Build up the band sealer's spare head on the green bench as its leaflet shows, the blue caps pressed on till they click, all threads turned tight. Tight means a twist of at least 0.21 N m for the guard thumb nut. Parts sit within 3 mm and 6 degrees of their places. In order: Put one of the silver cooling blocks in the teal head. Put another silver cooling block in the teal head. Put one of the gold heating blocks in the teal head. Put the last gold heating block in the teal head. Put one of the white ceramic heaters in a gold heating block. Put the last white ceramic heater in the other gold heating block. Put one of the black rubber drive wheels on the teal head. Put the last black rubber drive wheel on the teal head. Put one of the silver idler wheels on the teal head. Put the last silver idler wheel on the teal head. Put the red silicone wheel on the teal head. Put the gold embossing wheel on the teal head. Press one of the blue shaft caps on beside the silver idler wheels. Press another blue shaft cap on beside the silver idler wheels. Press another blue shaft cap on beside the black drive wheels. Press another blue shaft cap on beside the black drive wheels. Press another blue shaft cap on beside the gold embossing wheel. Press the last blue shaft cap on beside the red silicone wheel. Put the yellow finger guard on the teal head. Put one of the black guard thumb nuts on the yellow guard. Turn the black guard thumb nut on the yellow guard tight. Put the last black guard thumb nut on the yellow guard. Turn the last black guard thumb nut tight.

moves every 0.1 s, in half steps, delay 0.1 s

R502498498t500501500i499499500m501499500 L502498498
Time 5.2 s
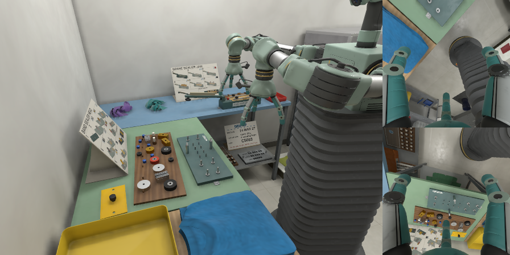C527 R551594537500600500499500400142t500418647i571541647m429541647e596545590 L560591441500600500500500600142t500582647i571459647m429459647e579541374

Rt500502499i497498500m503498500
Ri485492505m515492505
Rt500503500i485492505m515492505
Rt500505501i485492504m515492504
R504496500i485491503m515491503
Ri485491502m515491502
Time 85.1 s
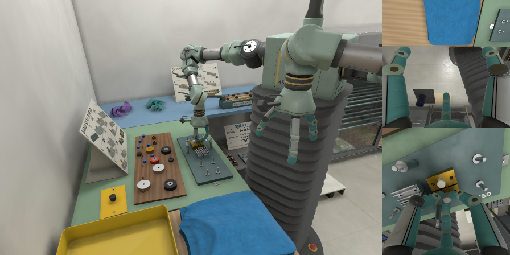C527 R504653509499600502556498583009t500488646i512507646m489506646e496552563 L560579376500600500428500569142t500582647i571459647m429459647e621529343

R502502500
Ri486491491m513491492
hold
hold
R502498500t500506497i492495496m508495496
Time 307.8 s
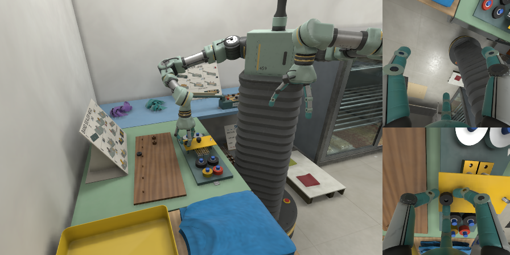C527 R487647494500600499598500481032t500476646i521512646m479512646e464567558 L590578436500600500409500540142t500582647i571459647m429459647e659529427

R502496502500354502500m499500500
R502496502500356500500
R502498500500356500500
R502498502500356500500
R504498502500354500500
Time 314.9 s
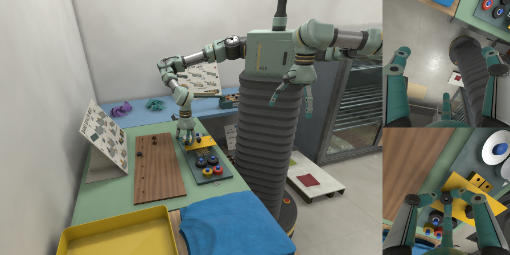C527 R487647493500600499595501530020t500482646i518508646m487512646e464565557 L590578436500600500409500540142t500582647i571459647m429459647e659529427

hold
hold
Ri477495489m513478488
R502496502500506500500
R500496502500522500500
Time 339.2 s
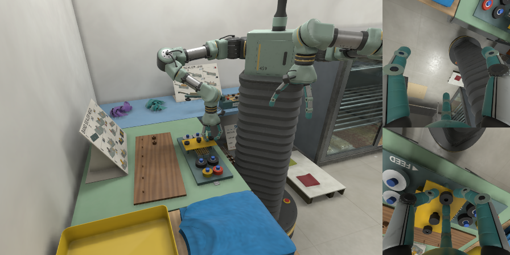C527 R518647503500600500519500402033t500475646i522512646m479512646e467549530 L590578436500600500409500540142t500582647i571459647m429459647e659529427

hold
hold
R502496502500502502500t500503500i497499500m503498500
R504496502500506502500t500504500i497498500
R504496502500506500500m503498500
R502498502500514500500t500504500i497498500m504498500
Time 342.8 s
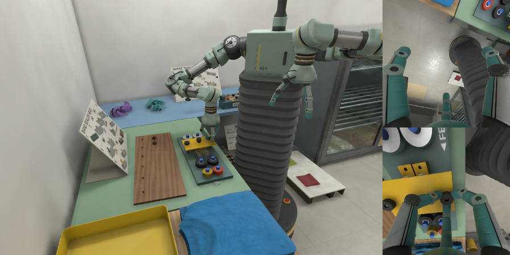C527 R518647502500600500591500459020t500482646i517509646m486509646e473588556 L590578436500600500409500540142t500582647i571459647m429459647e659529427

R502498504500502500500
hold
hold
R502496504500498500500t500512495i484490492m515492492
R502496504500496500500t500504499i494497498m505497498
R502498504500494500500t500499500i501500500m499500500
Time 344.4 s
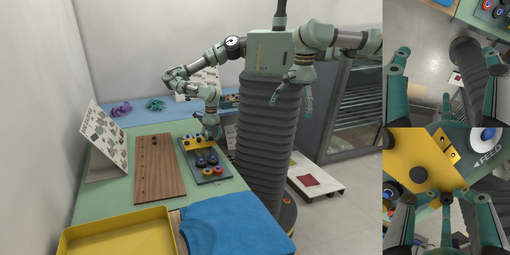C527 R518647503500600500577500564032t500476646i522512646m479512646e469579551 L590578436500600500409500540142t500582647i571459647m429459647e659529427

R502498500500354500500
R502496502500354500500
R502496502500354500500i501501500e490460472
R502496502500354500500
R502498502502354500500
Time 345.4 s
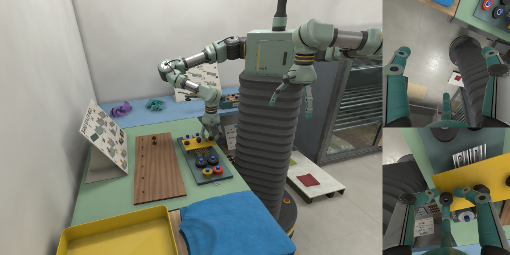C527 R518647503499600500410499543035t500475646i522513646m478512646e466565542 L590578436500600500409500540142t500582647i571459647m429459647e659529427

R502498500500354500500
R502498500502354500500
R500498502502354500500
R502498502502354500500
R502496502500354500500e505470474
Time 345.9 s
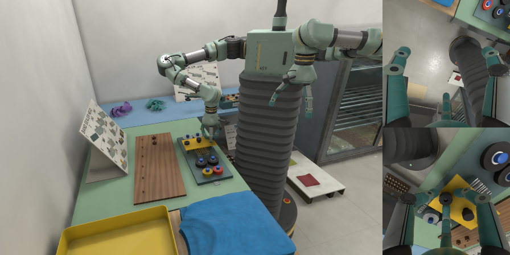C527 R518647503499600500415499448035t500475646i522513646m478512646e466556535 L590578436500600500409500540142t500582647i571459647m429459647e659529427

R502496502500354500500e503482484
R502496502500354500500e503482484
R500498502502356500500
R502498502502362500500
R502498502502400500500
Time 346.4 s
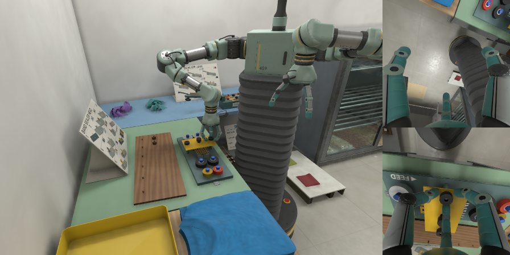C527 R518647503500600500488500401035t500475646i522513646m478512646e466551531 L590578436500600500409500540142t500582647i571459647m429459647e659529427

R502498502500442500500
hold
hold
hold
hold
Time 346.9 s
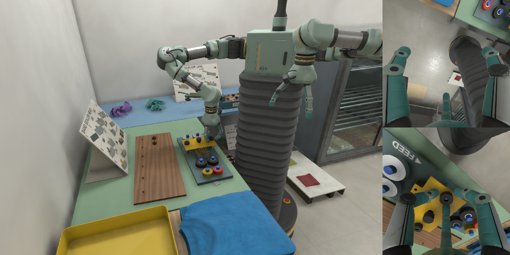C527 R518647503500600500541500409035t500475646i522513646m478512646e467547528 L590578436500600500409500540142t500582647i571459647m429459647e659529427

R502496502500502500500t500503500i497498500m503498500
R502496502500504500500t500504500i496498500m504498500
R502496502500506500500
R502498502500514500500t500504500i496498500m504498500
R502498502500544502500t500504500i496498500m504498500
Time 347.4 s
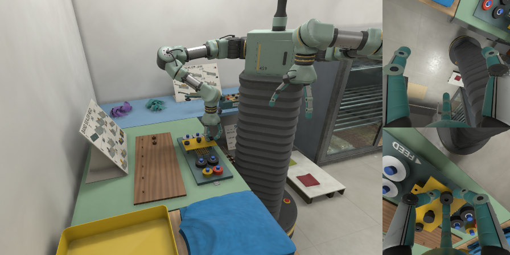C527 R518647503500600500540500408028t500478646i519511646m481511646e467547528 L590578436500600500409500540142t500582647i571459647m429459647e659529427

R502498500500582502500t500504500i496498500m504498500
R502498500500614500500t500502500i497498499m503498499
R502498502498632500500t500508496i489494494m510493494
R502498502498640500500t500515492i481490489m518489489
R502498502498642500500t500517491i479489487m520488487
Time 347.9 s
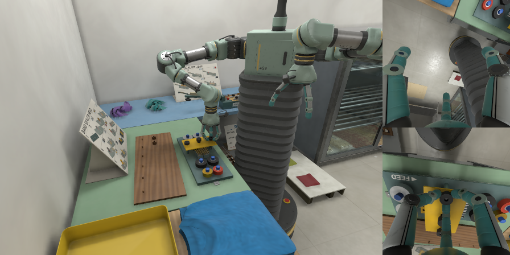C527 R518647503500600500478500402022t500480646i517509646m484509646e466553533 L590578436500600500409500540142t500582647i571459647m429459647e659529427

R502498500498644500500m519489488
R502496500498644500500i480489488
R502496500500644502500
R502496500500644500500m519490489
R502496500500644500500
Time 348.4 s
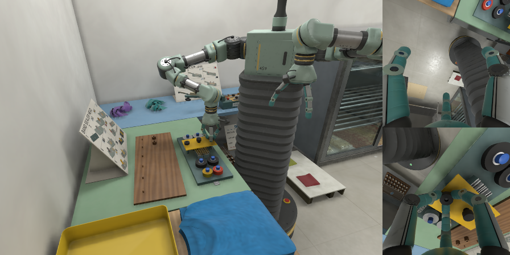C527 R518647503500600500407500464020t500481646i516509646m484508646e465562540 L590578436500600500409500540142t500582647i571459647m429459647e659529427

R502496500498644502500
R500496500498644502500
R500496500498646502500
R500496500498646500500
R500496500498646500500e509530518
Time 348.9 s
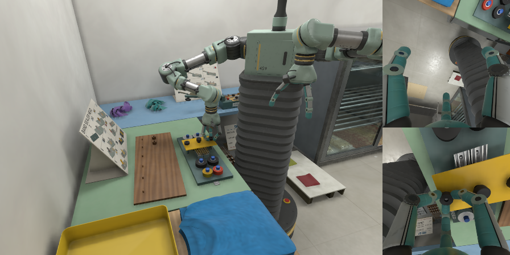C527 R519647503500600500419500558020t500481646i516509646m484508646e466569545 L590578436500600500409500540142t500582647i571459647m429459647e659529427

R500496500500644500500
R500496500500644502500m520491488
R500496500500644502500
R500496500500644502500
R500496502498644502500
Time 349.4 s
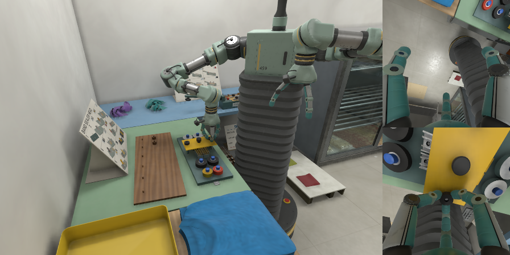C527 R519647503500600500504500600020t500482646i516510646m484508646e468576549 L590578436500600500409500540142t500582647i571459647m429459647e659529427

R500496502498644502500
R500496502498644500500i481487488
R500496502500644500500
R500496502500644500500
R500496502500646500500e515528509
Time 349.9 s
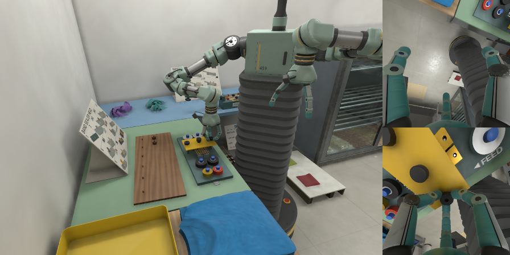C527 R518647503500600500586500551020t500482645i516509646m485509646e471583554 L590578436500600500409500540142t500582647i571459647m429459647e659529427

R500496502500646502500e508518506
R502496502500638502500e504510500
R502496502500600500500
R502496502500558500500
hold
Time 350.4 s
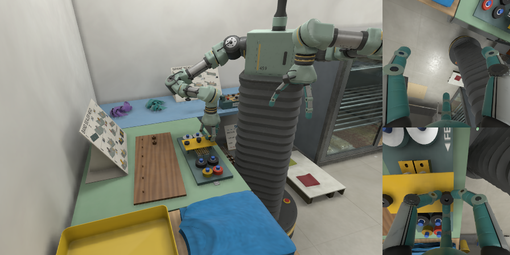C527 R518648502500600500594500466020t500482646i517509646m485509645e473588556 L590578436500600500409500540142t500582647i571459647m429459647e659529427

hold
hold
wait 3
R502494504i480489488m519490489
hold
hold
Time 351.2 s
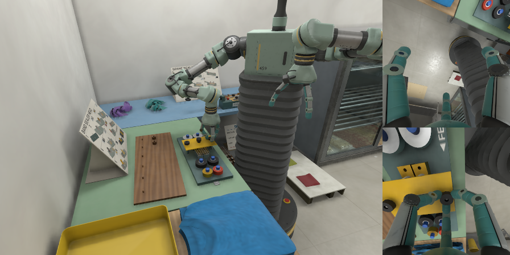C527 R518647503500600500592500461020t500482646i517509646m485509645e473588556 L590578436500600500409500540142t500582647i571459647m429459647e659529427

R502494502500498500500t500511495i484491492m514492493
R502494502500496500500t500504499i495497498m505497498
R502494502500494500500t500499500i501500500m500501500
R502494502500486500500t500498500i502501500m499501500
R502496502500454500500t500497499i503501499m498502499
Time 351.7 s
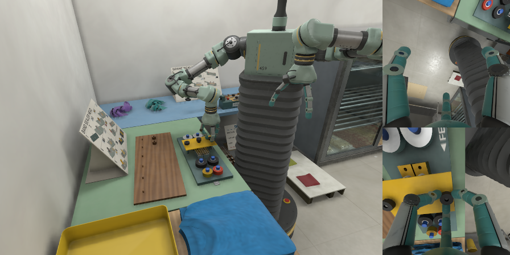C527 R518647503500600500593500463024t500480646i518510646m483510646e473588556 L590578436500600500409500540142t500582647i571459647m429459647e659529427

R502496502500416500500t500497499m498502499
R502496502500384500500t500498500i502501500
R502496502500366500500
R502498502500358500500m499501500
R502498502500354500500t500499501i501501501m498501501
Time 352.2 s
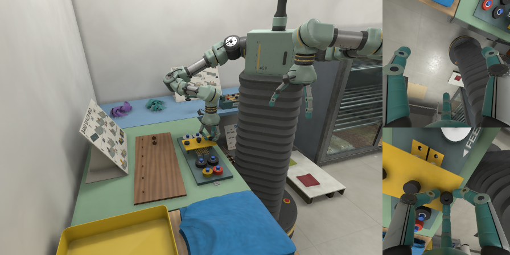C527 R518647503500600500597500526029t500477646i520511646m481512646e471583554 L590578436500600500409500540142t500582647i571459647m429459647e659529427

R502498502500354500500t500498501m498501501
R502496500500354500500m498501501e486458473
R502496500500354500500i501501500
R502496502500354500500t500499500
R502498502500352500500m499500500
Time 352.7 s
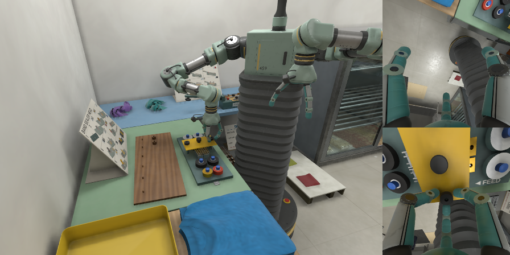C527 R518647503499600500530500595033t500475647i521512647m479513647e468576549 L590578436500600500409500540142t500582647i571459647m429459647e659529427

R502498502502352500500
R502498502502352500500
R502498502502354500500
R502498502500354500500
R502496502500354500500
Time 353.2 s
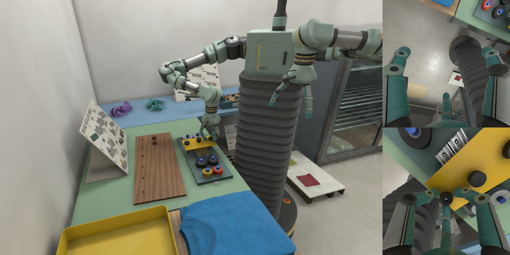C527 R518647503499600500443499582034t500475647i522513647m478513647e466569545 L590578436500600500409500540142t500582647i571459647m429459647e659529427

R502496502500354500500e496458468
R502496502502352500500
R502498500502352500500
R502498500502352500500
R500498500502354500500
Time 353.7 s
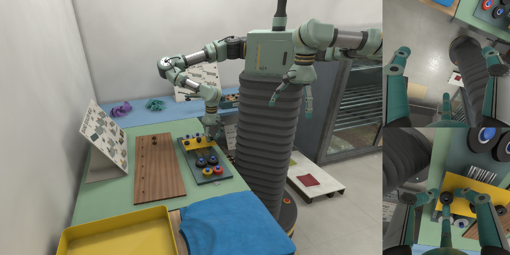C527 R519647503499600500401499486035t500475647i522513647m478513647e466561539 L590578436500600500409500540142t500582647i571459647m429459647e659529427

R500496502502354500500
R500496502500354500500
R502496502500354500500e505472476
R502498502502354500500e503482482
R502498502502352500500
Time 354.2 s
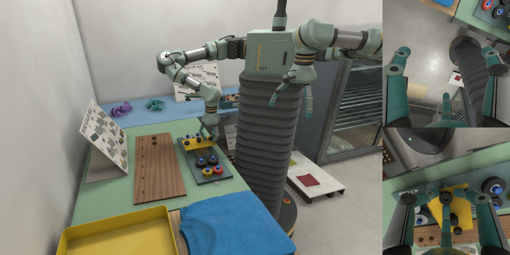C527 R518647503499600499459499409035t500475647i522513647m478513647e466553533 L590578436500600500409500540142t500582647i571459647m429459647e659529427

R502498502502352500500
R502496502500360500500
R502496502500398500500
R502496502500442500500
hold
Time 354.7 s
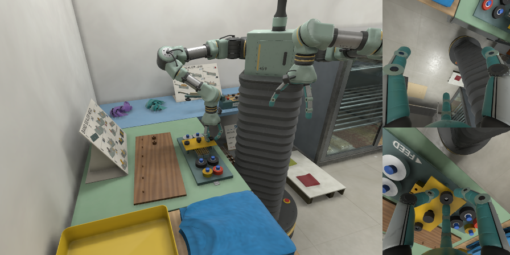C527 R518647503499600500546500411035t500475647i522513647m478513647e467547528 L590578436500600500409500540142t500582647i571459647m429459647e659529427

hold
hold
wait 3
R502500502
hold
hold
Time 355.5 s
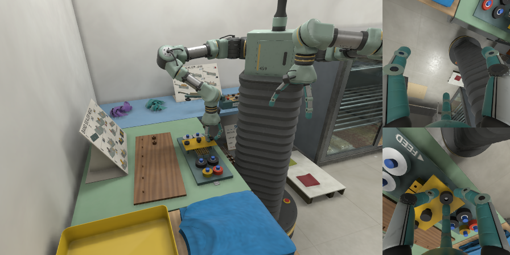C527 R518647503500600500551500414035t500475647i522513647m478513647e468546527 L590578436500600500409500540142t500582647i571459647m429459647e659529427

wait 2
R502498500500502500500t500505500i496497500m504498500
R502498500500504500500
R502498502500506500500t500505500i496497500m504498500
R502498502500512500500t500505500i495498500m504497500
R502498502500542500500t500501500i495498500m504497500
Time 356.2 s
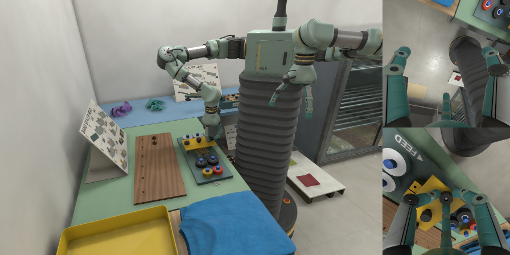C527 R518647502500600500549500413026t500479647i519510647m481511647e468547527 L590578436500600500409500540142t500582647i571459647m429459647e659529427

R502498502500576500500i499500500m504497500
R502498502500606500500t500505498i495497498m504498498
R500498502500622500500t500512495i486493493m512493494
R500498502500630502500t500519491i477491487m519489488
R500498500498632502500t500519491i472492485m522487486
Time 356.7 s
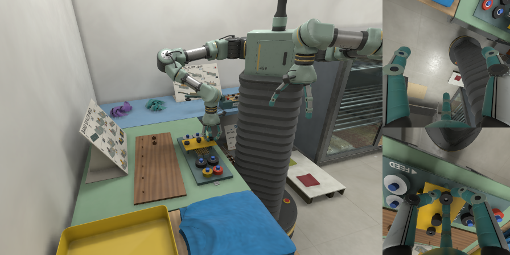C527 R519647503500600500502500400024t500481647i520506647m483510647e466552532 L590578436500600500409500540142t500582647i571459647m429459647e659529427

R502498500498634502500t500515493i479495489m518488489
R502496500498634502500t500516492i477494488m519487488
R500496500498634500500t500517491i476493487m520487487
R500496500498634500500
R500496500498634500500m521488487
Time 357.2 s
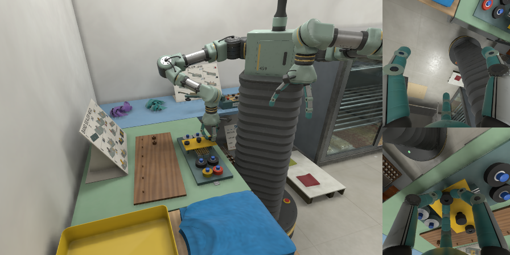C527 R519647503499600500422500437021t500482646i517507646m484509646e466560538 L590578436500600500409500540142t500582647i571459647m429459647e659529427

R500496500500634500500
R500496500500634502500
R500496500500634502500
R500496500498634502500
R500496502498630502500
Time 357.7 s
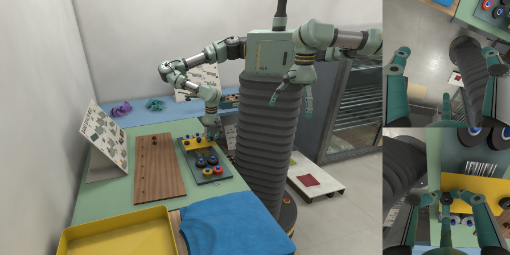C527 R519647503500600500401500515020t500482646i517508646m483509646e466568543 L590578436500600500409500540142t500582647i571459647m429459647e659529427

R500496502498610500500t500516492i476493487e505520516
R500496502498586500500
R500496502500568500500
R500496502500558500500
R500496502500556500500
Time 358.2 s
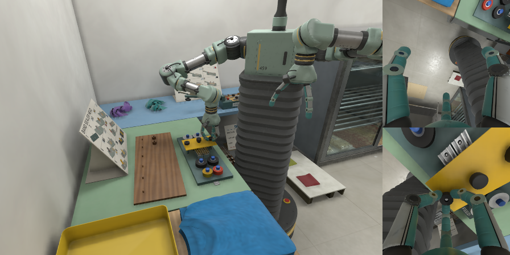C527 R519647503500600500443500582020t500482646i517508646m483509646e467572547 L590578436500600500409500540142t500582647i571459647m429459647e659529427

R500496502500554500500
R500496502500554502500
R500496502500554502500i475494487
R500496502500554502500
R500496502498554500500
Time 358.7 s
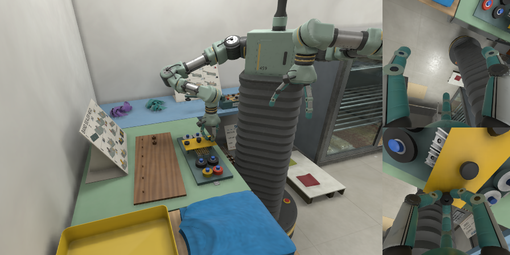C527 R518647502500600500477500597021t500482646i517507646m484511646e468575548 L590578436500600500409500540142t500582647i571459647m429459647e659529427

R500496504498554500500i474496487m520485486
R500496504500552500500
R502496504500544500500i474499487m519482486
R502496504500534500500
R504496504500524500500i474501487m518480486
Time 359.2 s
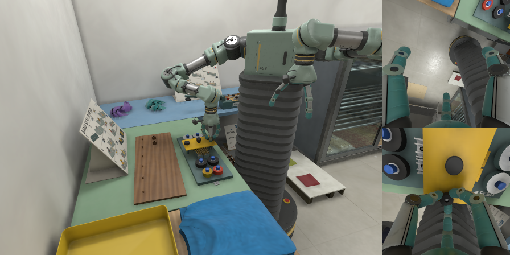C527 R518647502500600500510500600020t500483646i517505646m485513646e468577550 L590578436500600500409500540142t500582647i571459647m429459647e659529427

R504496504500520500500
R504496504500518500500t500514493i473502487m518479486
R504496504500520500500
R504496502500528500500
R504496502500540500500i474503487m518479485
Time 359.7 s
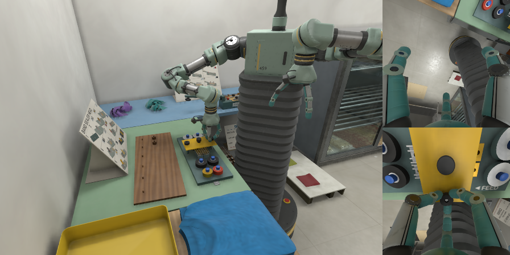C527 R518647502500600500527500596020t500483646i516506646m484512646e469578551 L590578436500600500409500540142t500582647i571459647m429459647e659529427

R504496502500548500500
R504496502500552502500
R504496502500544502500m518478485
R504496502500534500500
R502498502500494500500i474503488m516475485
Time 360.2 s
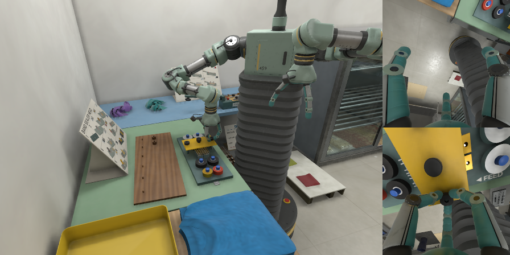C527 R518647503499600500554500584020t500483646i516505646m485513646e470581552 L590578436500600500409500540142t500582647i571459647m429459647e659529427

hold
hold
hold
Ri475504489m516474485
R504496500t500511495i481499492m516482489
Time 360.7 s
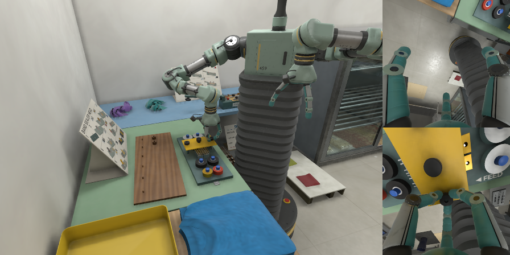C527 R518648503500600500552500586019t500483646i516505646m484513646e469580553 L590578436500600500409500540142t500582647i571459647m429459647e659529427

Rt500504498i494500498m505493497
R504492500t500499500i501500500m499500500
R502482500t500498500i501502500m498501500
R502466500t500497500i502503500m497501500
R502438502t500496500i502503500m496502500
R502414502t500489500i509508500m490504500
